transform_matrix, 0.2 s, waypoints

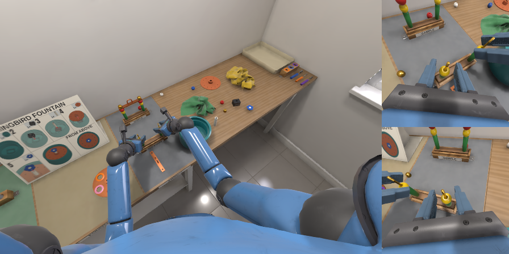R 602 113 116, 45 62 -64, 80 -59 0, 41. L 545 213 115, 75 -14 -64, -18 -98 0, 40. Base. Camera 101 -7 830, 56 -6 -83, -11 -99 0
right matrix: 0.382 0.804 0.455 0.602 0.517 -0.594 0.616 0.113 0.766 -0.001 -0.643 0.116; gripper: 0.041
left matrix: 0.631 -0.181 0.754 0.545 -0.115 -0.984 -0.139 0.213 0.767 0.001 -0.642 0.115; gripper: 0.040
base: 0.000 0.000 0.000

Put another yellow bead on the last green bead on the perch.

right matrix: 0.382 0.804 0.455 0.602 0.516 -0.594 0.616 0.112 0.766 -0.001 -0.643 0.116; gripper: 0.049
left matrix: 0.632 -0.181 0.754 0.545 -0.115 -0.984 -0.139 0.213 0.767 0.001 -0.642 0.115; gripper: 0.049
